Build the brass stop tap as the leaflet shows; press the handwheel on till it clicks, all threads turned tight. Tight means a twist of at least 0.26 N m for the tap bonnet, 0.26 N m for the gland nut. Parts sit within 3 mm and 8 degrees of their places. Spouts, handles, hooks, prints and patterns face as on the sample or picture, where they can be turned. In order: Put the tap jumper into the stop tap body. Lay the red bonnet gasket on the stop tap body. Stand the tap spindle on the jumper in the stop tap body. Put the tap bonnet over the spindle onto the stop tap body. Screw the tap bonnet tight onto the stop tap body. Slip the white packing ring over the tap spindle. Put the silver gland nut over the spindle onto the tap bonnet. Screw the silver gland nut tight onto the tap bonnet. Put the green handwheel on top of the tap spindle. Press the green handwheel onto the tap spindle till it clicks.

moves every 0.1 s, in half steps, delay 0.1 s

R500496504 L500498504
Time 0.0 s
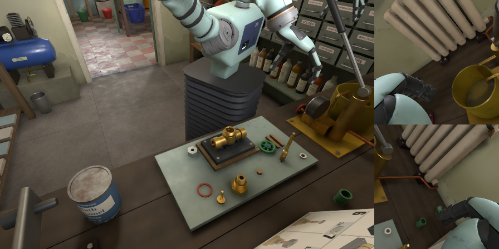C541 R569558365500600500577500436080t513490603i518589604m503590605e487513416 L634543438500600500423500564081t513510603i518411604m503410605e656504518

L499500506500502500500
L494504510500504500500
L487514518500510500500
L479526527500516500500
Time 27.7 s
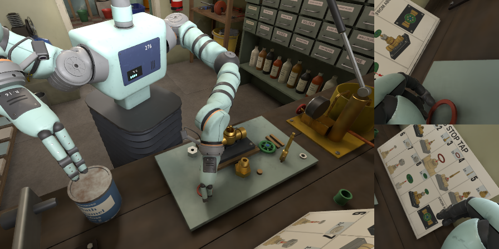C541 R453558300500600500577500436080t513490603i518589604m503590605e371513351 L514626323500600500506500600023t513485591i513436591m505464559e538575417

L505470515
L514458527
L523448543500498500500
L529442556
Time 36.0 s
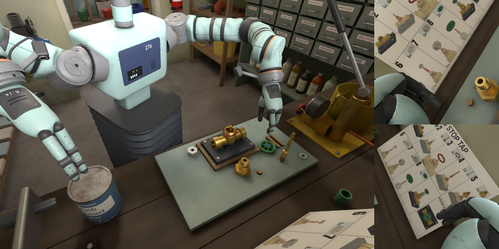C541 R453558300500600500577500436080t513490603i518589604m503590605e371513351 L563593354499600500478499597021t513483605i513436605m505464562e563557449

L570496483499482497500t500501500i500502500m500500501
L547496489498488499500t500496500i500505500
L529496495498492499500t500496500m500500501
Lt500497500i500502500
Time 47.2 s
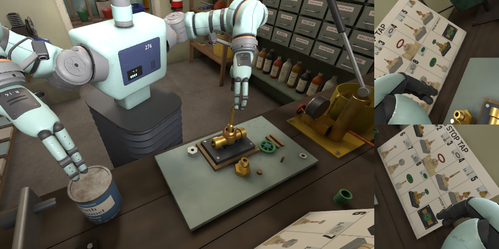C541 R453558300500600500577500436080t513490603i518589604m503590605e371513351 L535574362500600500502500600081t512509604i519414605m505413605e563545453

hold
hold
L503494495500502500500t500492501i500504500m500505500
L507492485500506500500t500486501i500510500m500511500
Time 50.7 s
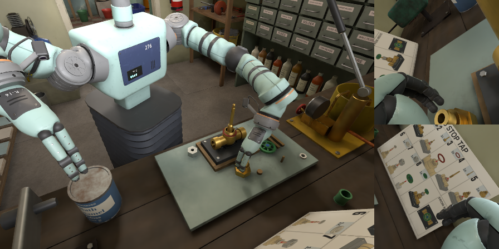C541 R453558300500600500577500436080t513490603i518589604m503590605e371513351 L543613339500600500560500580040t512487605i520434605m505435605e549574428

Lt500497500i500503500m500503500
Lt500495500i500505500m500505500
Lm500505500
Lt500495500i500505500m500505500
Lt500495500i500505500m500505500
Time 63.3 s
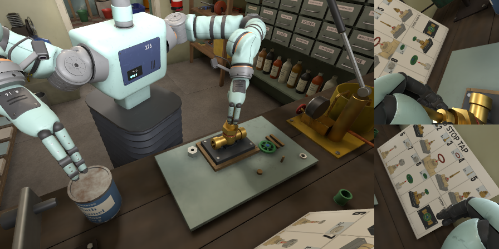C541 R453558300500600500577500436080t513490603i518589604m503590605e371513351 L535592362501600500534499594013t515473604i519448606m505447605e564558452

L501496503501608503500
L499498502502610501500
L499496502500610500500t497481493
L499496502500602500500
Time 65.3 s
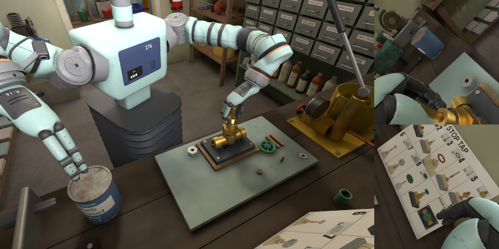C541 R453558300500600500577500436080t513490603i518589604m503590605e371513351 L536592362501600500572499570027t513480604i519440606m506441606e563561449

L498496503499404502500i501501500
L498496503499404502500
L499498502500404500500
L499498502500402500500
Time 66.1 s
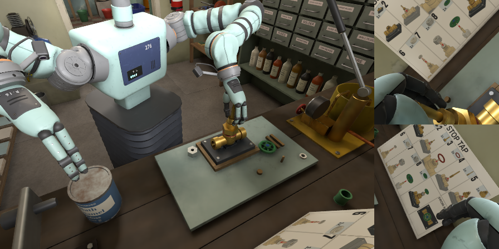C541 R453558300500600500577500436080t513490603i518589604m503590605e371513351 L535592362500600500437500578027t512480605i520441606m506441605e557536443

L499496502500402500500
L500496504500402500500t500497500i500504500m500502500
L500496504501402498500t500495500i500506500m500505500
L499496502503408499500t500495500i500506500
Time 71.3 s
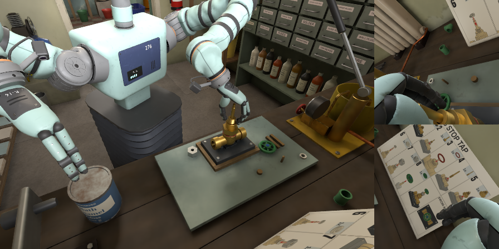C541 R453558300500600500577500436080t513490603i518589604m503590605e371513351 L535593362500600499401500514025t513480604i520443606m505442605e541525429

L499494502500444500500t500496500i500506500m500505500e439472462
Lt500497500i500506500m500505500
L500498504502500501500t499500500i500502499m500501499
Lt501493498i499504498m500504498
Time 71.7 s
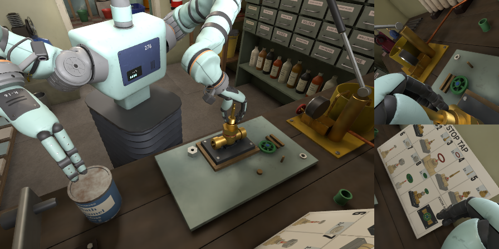C541 R453558300500600500577500436080t513490603i518589604m503590605e371513351 L535592362500600499402500480016t513476605i521448606m505447606e534522424

L498498503500504500500t501485495i498507497m500507496
L498496503500512500500t501486496m500506498
L498496503500548500500m500507498
L500496504500586500500i499508498
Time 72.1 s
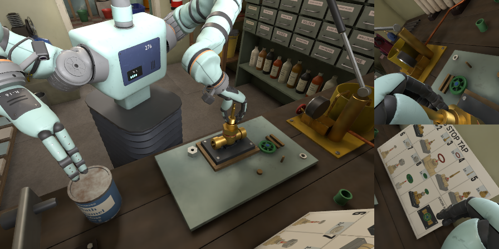C541 R453558300500600500577500436080t513490603i518589604m503590605e371513351 L535592362500600500401500490014t513474604i520448605m505447605e538522427

L500498504500604500500t501487496m499508497
L498498503499608502500t501485495i499510497m499509496e589570572
L498496503499608502500t500483494i498510496
L501498503499608502500t500482494i498511496m500509496
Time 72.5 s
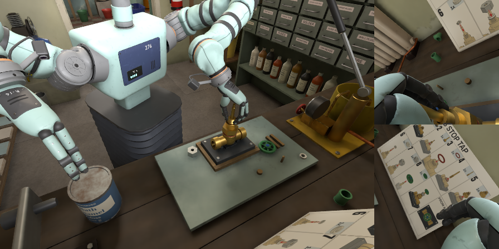C541 R453558300500600500577500436080t513490603i518589604m503590605e371513351 L535592362500600501422499563013t514474604i521448606m505448605e556535443

L498498503500608500500
L498496503498608499500
L500496504499608502500
L501496503499608502500
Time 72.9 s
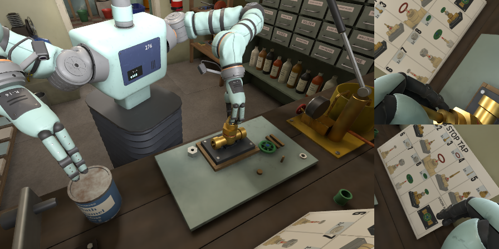C541 R453558300500600500577500436080t513490603i518589604m503590605e371513351 L535593362501600501494499600013t514474604i521449605m505448605e564550454

L501498503499608502500
L501496503500608500500
L501496503502608501500
L499498502502608501500
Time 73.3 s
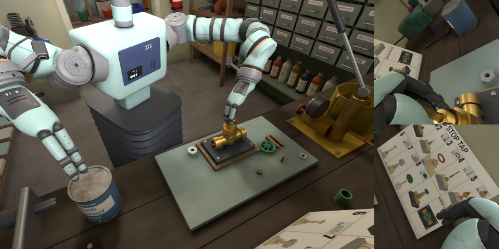C541 R453558300500600500577500436080t513490603i518589604m503590605e371513351 L535593362501600500568499573013t514474604i521449605m505448605e562560447

L498498503500610500500
L498496503500602500500
L499496502500564500500
hold
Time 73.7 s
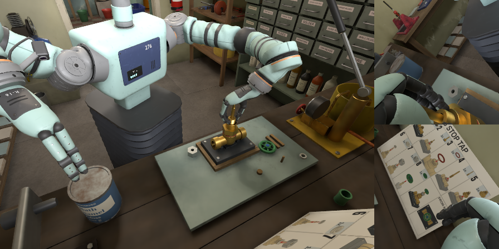C541 R453558300500600500577500436080t513490603i518589604m503590605e371513351 L535593362499600499600501506013t514474604i521449605m505448605e554560432

L500496504501504498500
Lt498485495i497509497m500507497
Lt498488496i498508497m500506497
Lt499491497i498506498m500505498
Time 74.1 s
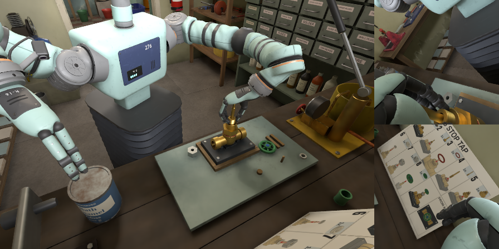C541 R453558300500600500577500436080t513490603i518589604m503590605e371513351 L535593362500600500600500501013t514474604i520448606m505448605e553560431

Lt500497499i500502499m500502499
L498496503500502500500t501500500i501500500m500499500
L500496504500504500500t500501500i501499500
L500496504500496500500t500501500i500498500m500498500e499512497
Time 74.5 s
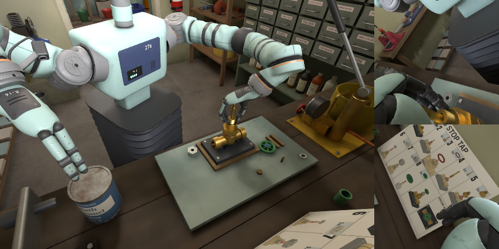C541 R453558300500600500577500436080t513490603i518589604m503590605e371513351 L535593362500600500600500501016t514476604i521447606m505447605e553559430

L500498504500460500500t500502500i500498500m500498500e519526526
L500498504500422500500t500505500i500494500m500495500
L501496506498406499500t499505500i499495500
L500496504498404499500t499503500
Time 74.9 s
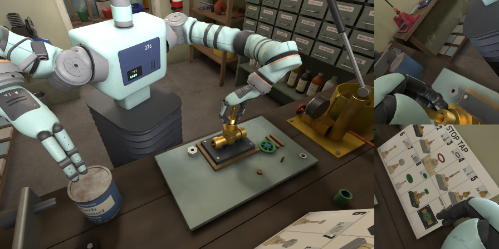C541 R453558300500600500577500436080t513490603i518589604m503590605e371513351 L535593362501600500592499539023t514479604i521443606m505443605e560564442

L498498503499402502500
L499498502499402502500
L499498502499404502500
L498496503499404502500
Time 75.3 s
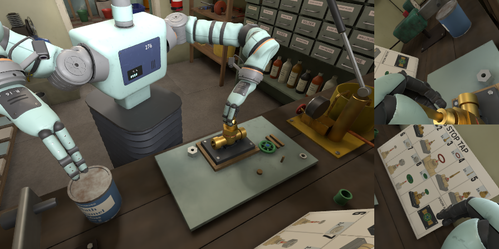C541 R453558300500600500577500436080t513490603i518589604m503590605e371513351 L535593362501600501541499591028t513481604i520441606m505441605e564558453

L498496503499404502500m501500500e497454498
L499496502500402500500
L499496502500402500500
L499496502498402499500
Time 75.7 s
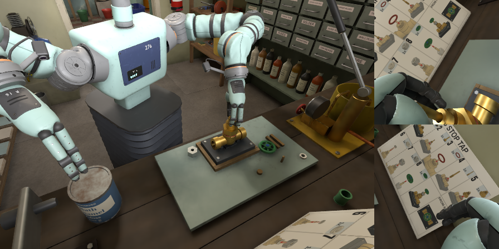C541 R453558300500600500577500436080t513490603i518589604m503590605e371513351 L535593362500600501469499595028t513481604i520441606m506441605e562546450

L499496502498402499500
L499496502500402500500
L501496503501402498500e426426425
L501496503501400498500t499497500i500504500m500503500
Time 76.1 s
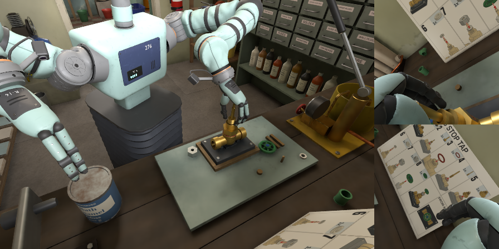C541 R453558300500600500577500436080t513490603i518589604m503590605e371513351 L535593362499600500413500550028t513481604i520441606m506441605e550532436

L501494503500400500500t499495500i500506500m500506500
L498496503502408501500t500495500i500506500
L498496503502444501500t500496500i500506500m500506500e439472462
Lt500496500i500506500m500501500
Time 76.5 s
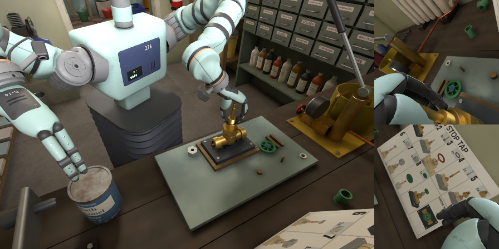C541 R453558300500600500577500436080t513490603i518589604m503590605e371513351 L535593362500600500401500483018t513477604i520446606m506446606e534522424

L500496504500500500500t501500500i499502499m500502499
L500496504500504500500t501493498i499505498m499505498
Lt501486496i498507497m499508497
L498496503500510500500t501485495
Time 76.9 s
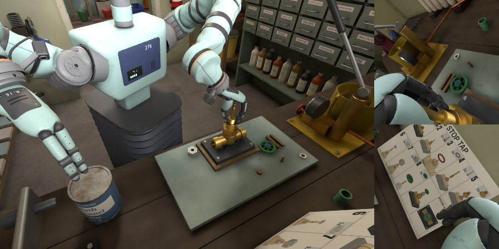C541 R453558300500600500577500436080t513490603i518589604m503590605e371513351 L535593362500600500402500481016t513476604i520448606m505447605e534522424

L498498503500548500500i499508497m500507497
L500498504500588500500
L500496504500606500500t501486496i498509498m500508497
L500496504499606502500t500484495i498510497m500509496e591574574
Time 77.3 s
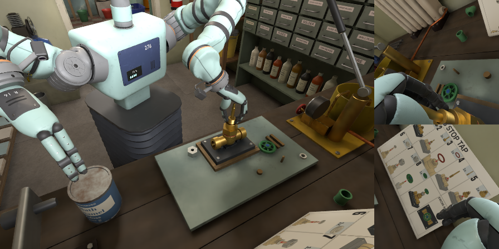C541 R453558300500600500577500436080t513490603i518589604m503590605e371513351 L535593362500600501404500527014t514474604i521448605m505448605e547527434

L498496503499608502500t500482494i498511497m499510496
L498498503497608501500t500482493i498512495
L498498503497608501500i498511496
L500496504500608500500
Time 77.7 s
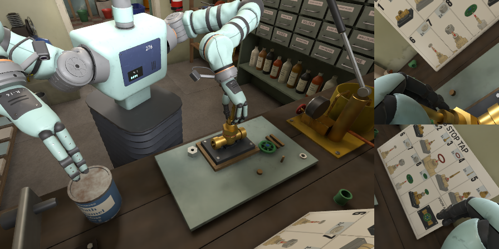C541 R453558300500600500577500436080t513490603i518589604m503590605e371513351 L535593362500600500454500589013t514474604i521449605m504448605e562544450

L501496503500608500500
L501496503500608500500
L501496503501608503500
L501498503501608503500
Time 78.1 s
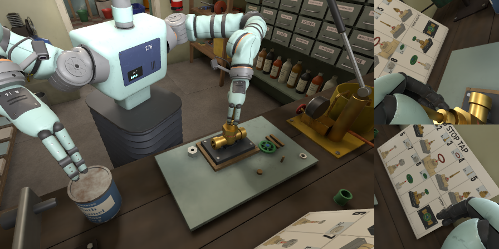C541 R453558300500600500577500436080t513490603i518589604m503590605e371513351 L535593362501600500534499594013t514473604i521449606m504448605e564556453

L499496502499608502500
L499496502500608500500
L498496503500608500500
L498496503502602501500t499482494i497512496
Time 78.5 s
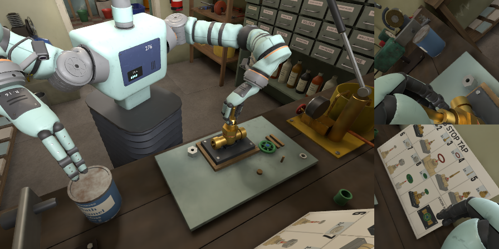C541 R453558300500600500577500436080t513490603i518589604m503590605e371513351 L535593362500600499592500540013t514473604i521449606m504448605e558562438

L498496503500564500500
L498496503501522498500
L500496504501504498500
Lt498485494i498510496m501508496
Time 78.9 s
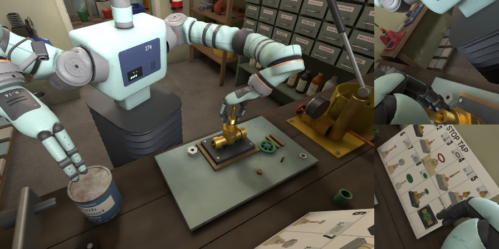C541 R453558300500600500577500436080t513490603i518589604m503590605e371513352 L535593362500600500600500502013t513474604i521449606m504449605e554560431

Lt499490497i498506498m501505498
L499496502500502500500t500497499i499502499m500502499
Lt501500500i500499500m499500500
L501496503500502500500t500501500i500499500m499499500
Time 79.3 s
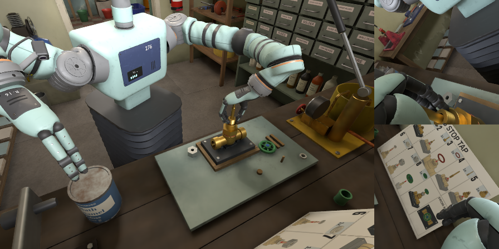C541 R453558300500600500577500436080t513490603i518589604m503590605e371513351 L535593362500600499600500501015t513475604i521448606m505448606e553560431

L501496503501496498500t500501500i500499500m500498500
L498498503501460498500t500502500i500498500m500498500
L498498503500422500500t500505500i500494500m500494500
L501496506499406502500t500505500i499494500
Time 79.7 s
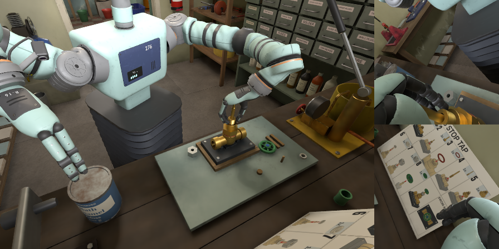C541 R453558300500600500577500436080t513490603i518589604m503590605e371513351 L535593362501600500598499522019t513477604i521445606m504445606e558562438

L501496506499402502500t500504500i499496500m501497500
L500496504499402502500t500501500
L498496503497404501500t500499500
L496496502498404499500
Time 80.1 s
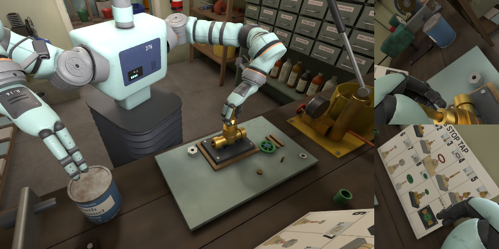C541 R453558300500600500577500436080t513490603i518589604m503590605e371513351 L536593362500600501557499582028t513481604i520441606m505441606e564558452

L498498503500402500500
L499498502499402502500i500501499
L499496502499404502500
L501496503499404502500
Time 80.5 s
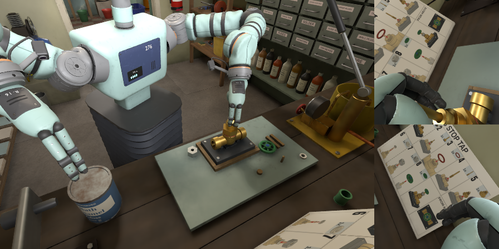C541 R453558300500600500577500436080t513490603i518589604m503590605e371513351 L535593362500600501487499599026t513480604i520441605m505441606e563545452

L501496503498402499500
L499496502500400500500
L499496502500400500500
L499496502501402498500
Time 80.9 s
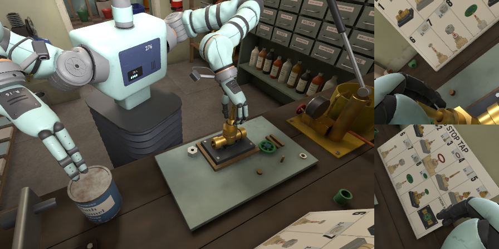C541 R453558300500600500577500436080t513490603i518589604m503590605e371513351 L535593362499600500423499564026t513480604i520442605m505441606e553532440

L499496502501402498500t500498500i500501500m500504499
L499496502500402500500t500495500i500504500m500506499
L498496503500408500500e410462436
L498496503500444500500t500496500i500503500m500505500
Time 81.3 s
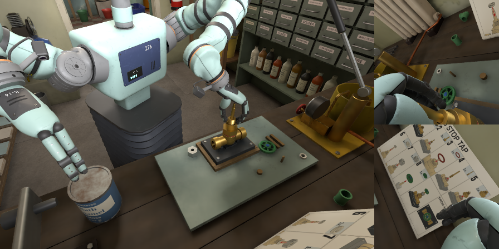C541 R453558300500600500577500436080t513490603i518589604m503590605e371513351 L535593362500600499400500496020t513477604i520444605m505446605e535521425

Lt500501500i500504500m500504500e472488485
L500498504502500501500m501500500
Li500502501m500499500
L498496503500504500500t501493498i499501499m500504498
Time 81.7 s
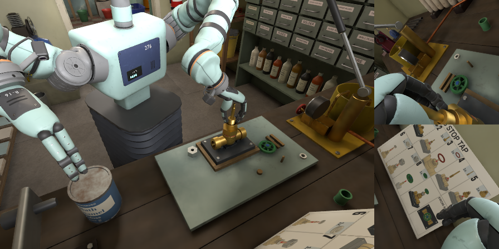C541 R453558300500600500577500436080t513490603i518589604m503590605e371513351 L535593362500600500402500480018t513478605i520447605m506447606e532519424

L498496503500512500500t501487497i499503499m499507498
L498498503500546500500t500491498i499502498m500505498
L501498503500586500500t500491498i500504499m500505498
L501498503500604500500t500491498i499506499m500506498e594546568
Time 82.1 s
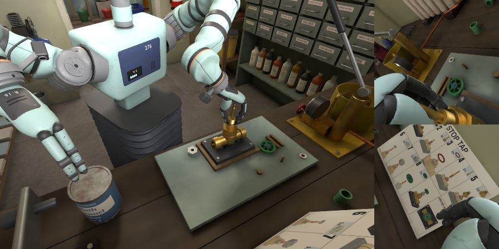C541 R453558300500600500577500436080t513490603i518589604m503590605e371513351 L535593362500600500400500506015t513474604i520446605m505448605e540521430

L500498504499606502500t500489497i499507498m500507497
L499498502499606502500t500487496m500508497
L499498502500606500500t500486495i499508497
L498498503500606500500t500485495
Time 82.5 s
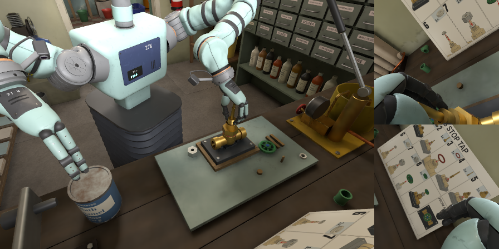C541 R454558300500600500577500436080t513490603i518589604m503590605e371513351 L535593362500600501436499577014t514474604i520447605m505448605e558535446

L498498503499606502500
L498498503499606502500m500509496
L498498503498606499500
L498498503498606499500
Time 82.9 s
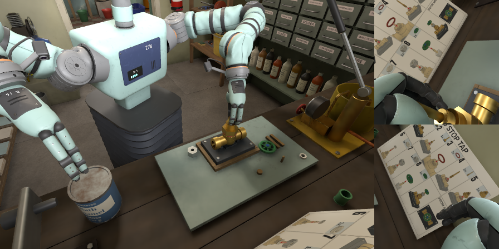C541 R453558300500600500577500436080t513490603i518589604m503590605e371513351 L535593362500600501511499599014t514474604i520446605m505448605e564549455

L496498502500608500500
L495496504500608500500t495486495
L492496505500602500500
L491496506500566500500t489487495i499510497m500505497
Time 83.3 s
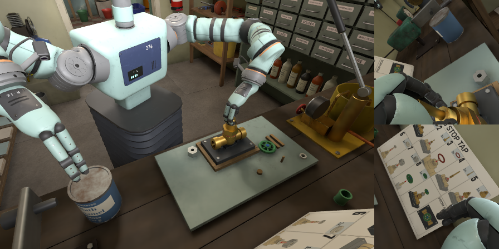C541 R454558299500600500577500436080t513490603i518589604m503590605e371513352 L536593362500600500579501562012t521472604i520445605m505451605e561559445

hold
L494494510499506497500t485486495m501503498
hold
hold
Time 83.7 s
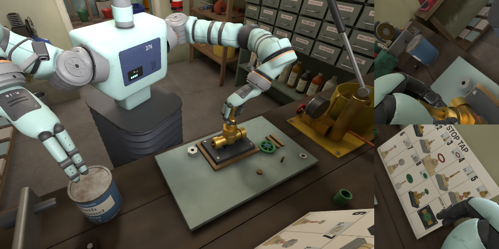C541 R453558300500600500577500436080t513490603i518589604m503590605e371513352 L536593362499600499589501546011t522473604i519446605m504452604e560559443

hold
Lt491490497i500506499m500502499
L494496510501504498500t497497500i500502500m500501500
L494496510501506498500t500501500i500499500m500499500
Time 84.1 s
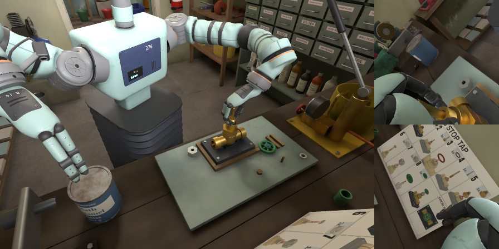C541 R453558300500600500577500436080t513490603i518589604m503590605e371513352 L536593361499600499589501546011t522473604i520446605m504452604e560559443

L495496508503498499500t500502500i500499500m501498500
L495496508503462499500t499502500i500498500m501497500
L495496508501422498500t499503500i500497500m500496500
L496496510501404498500t497507500i500494500m500490500
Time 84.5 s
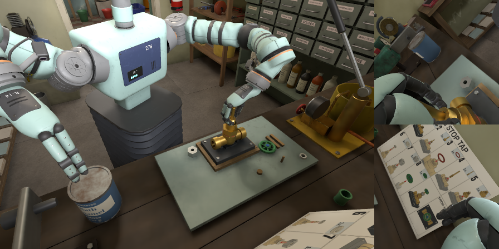C541 R453558300500600500577500436080t513490603i518589604m503590605e371513352 L535593362500600500578500562016t522475604i520444605m504450605e563558448

L499496506501400498500t494512500i500488500m501482500
L501498503500400500500t493516501i500484500m501475499
L499498502500402500500t494515501i500486500m501482500
L499498502500402500500t496510500i500493500m501492500
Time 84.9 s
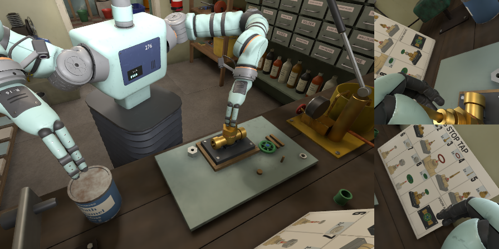C541 R453558300500600500577500436080t513490603i518589604m503590605e371513351 L535593363500600501514499599047t516488605i520430606m505428605e563545454

L499498502498400499500m501500501
L498496503498398499500
L498496503500400500500t499501500
L501496503501400498500
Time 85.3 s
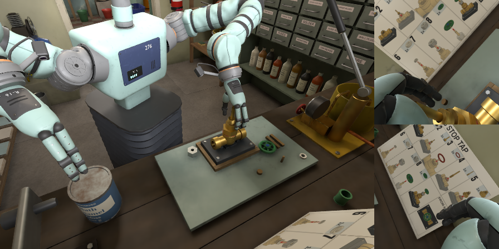C541 R453558300500600500577500436080t513490603i518589604m503590605e371513351 L535593362499600500442500581058t514495604i520425605m506425605e556532445

L501496503501406498500
L500496504493438503500
L501496506485472505500
L504496509479486508500
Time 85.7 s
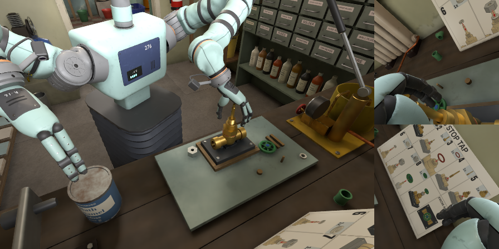C541 R453558299500600500577500436080t513490603i518589604m503590605e371513351 L535593362498600495407500538058t513496605i520425605m506425605e548525437

L503498511473488509500
L500500507470488510500
L499502506470488510500
L499508506470488510500
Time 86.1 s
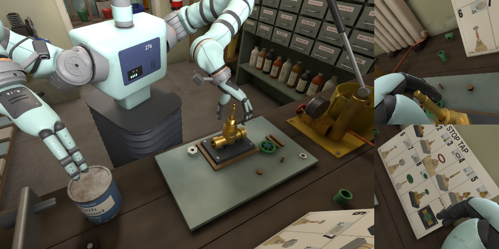C541 R453558300500600500577500436080t513490603i518589604m503590605e371513351 L535593363493596474404500529058t513496605i520425605m506425605e552526442

L499514506471488508500e525534516
Re501500498 L497518505475490506500e544590513
L489518503481494504500e555674511
L499516506481492504500e538740514
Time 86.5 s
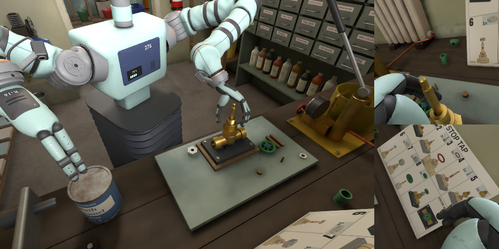C541 R453558300500600500577500436080t513490603i518589604m503590605e371513351 L534596362490589455402500521058t513496605i520425605m506425605e560547445

L512518510476488504500e507730523
L511522509475486503500e481674523
L502520508478488501500e475614517
L496514507484492499500e480572513
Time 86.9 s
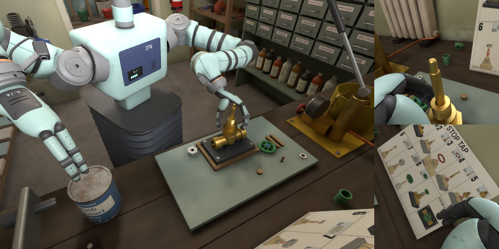C541 R454558300500600500577500436080t513490603i518589604m503590605e371513351 L536601363492580441401499513058t513496605i520425605m506425605e559585450

L498508503490496501500e489538507
hold
L501498503500500500500
hold
